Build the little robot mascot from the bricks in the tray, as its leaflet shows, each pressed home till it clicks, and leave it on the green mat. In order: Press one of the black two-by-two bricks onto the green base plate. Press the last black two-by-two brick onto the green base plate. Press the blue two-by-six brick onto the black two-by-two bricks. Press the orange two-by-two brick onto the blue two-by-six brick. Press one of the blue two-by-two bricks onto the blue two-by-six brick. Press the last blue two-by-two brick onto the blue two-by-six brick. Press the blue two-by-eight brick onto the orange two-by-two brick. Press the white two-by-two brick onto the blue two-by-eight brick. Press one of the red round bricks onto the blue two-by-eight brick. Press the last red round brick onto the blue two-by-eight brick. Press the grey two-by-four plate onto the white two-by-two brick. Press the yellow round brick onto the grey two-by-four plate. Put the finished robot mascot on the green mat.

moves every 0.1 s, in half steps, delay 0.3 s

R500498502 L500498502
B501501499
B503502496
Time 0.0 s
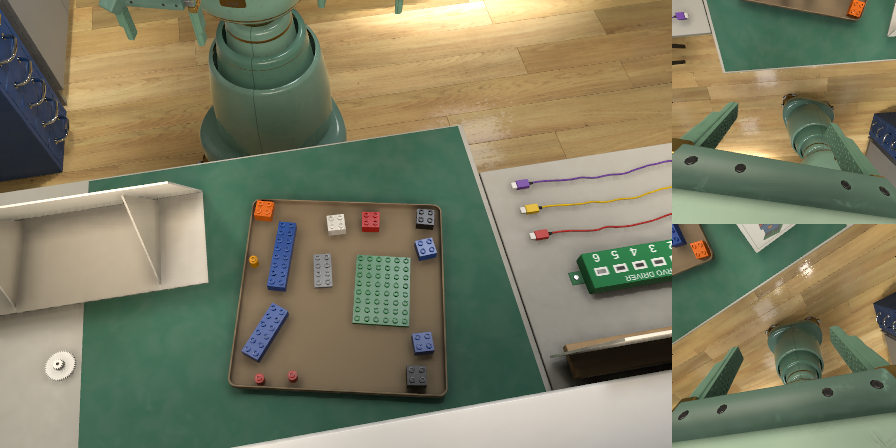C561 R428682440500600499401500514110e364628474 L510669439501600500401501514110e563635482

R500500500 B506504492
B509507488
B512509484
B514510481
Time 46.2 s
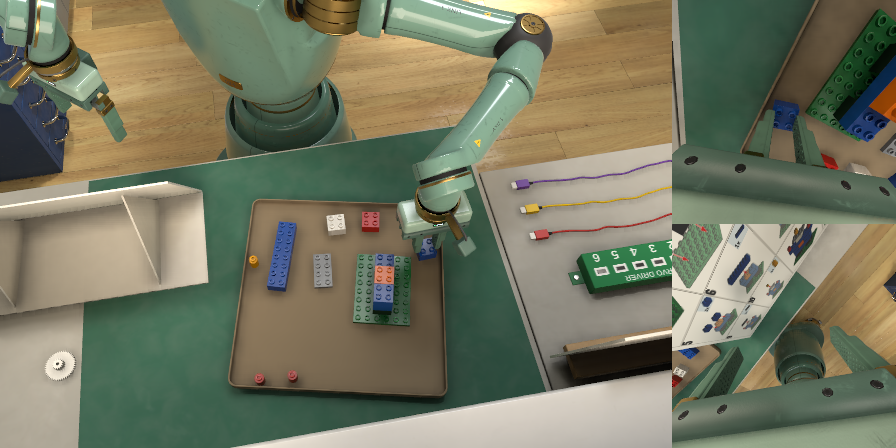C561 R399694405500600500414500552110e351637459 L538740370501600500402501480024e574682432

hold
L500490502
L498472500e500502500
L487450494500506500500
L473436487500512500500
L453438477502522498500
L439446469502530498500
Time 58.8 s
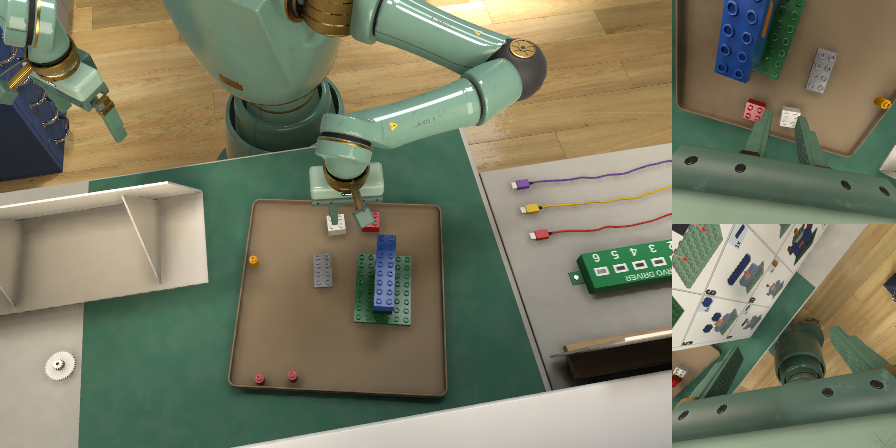C561 R399693405500600500414500552110e351637459 L501728379501600499400501492029e566674409

L498516502
hold
hold
hold
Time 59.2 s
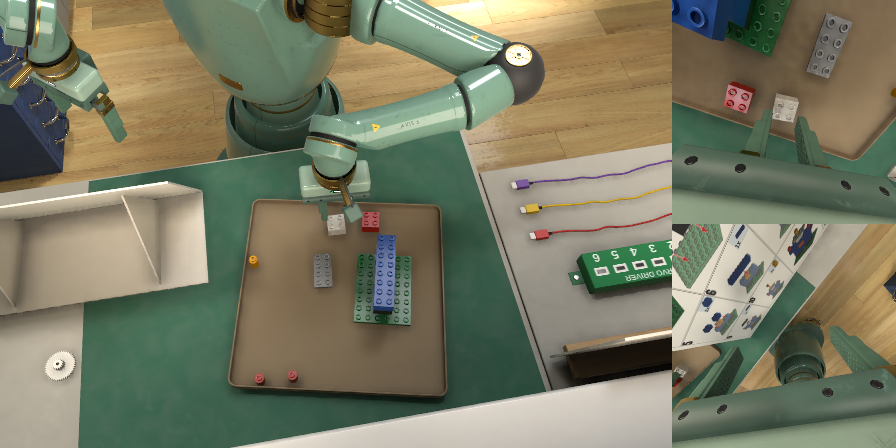C561 R399693405500600500414500552110e351637459 L498736383501600500401501490029e565674408

L502508498
L503516495
L501518496
L500514500
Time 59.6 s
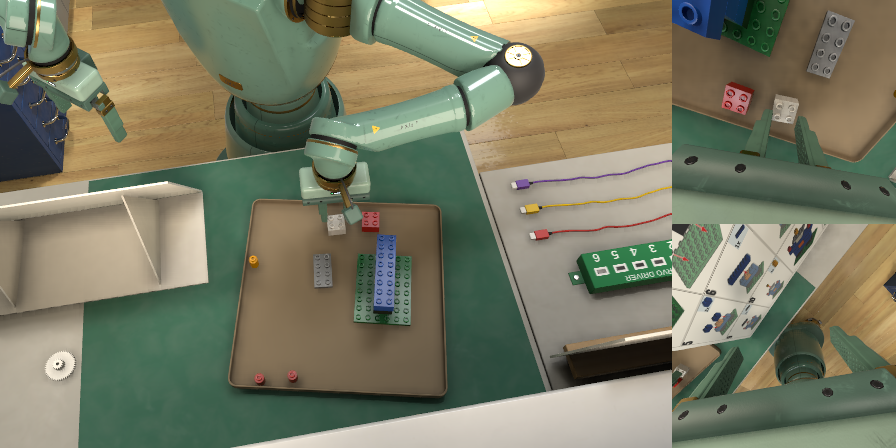C561 R399693405500600500414500552110e351637459 L498737383500600500401500489029e565674408

L500508502
hold
hold
L500500500500502500470
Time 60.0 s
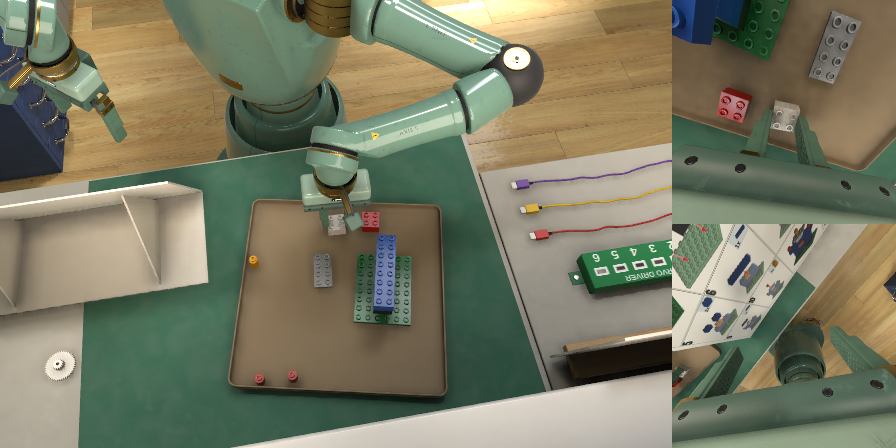C561 R399693405500600500414500552110e351637459 L498740382500600500401500489029e565674408

hold
L500502502500500500500
hold
hold
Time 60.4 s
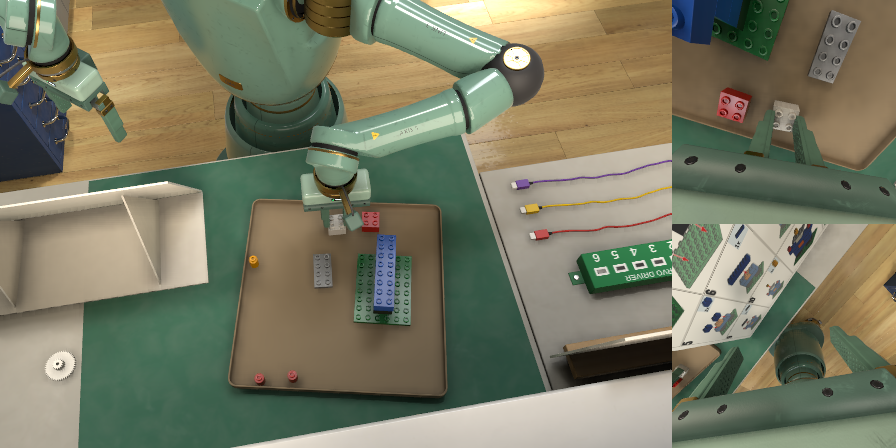C561 R399694405500600500414500552110e351637459 L498740382500600500400500490024e565674408

hold
L500488500
L500472500
L504448497
L508430490
L520424469500506498500
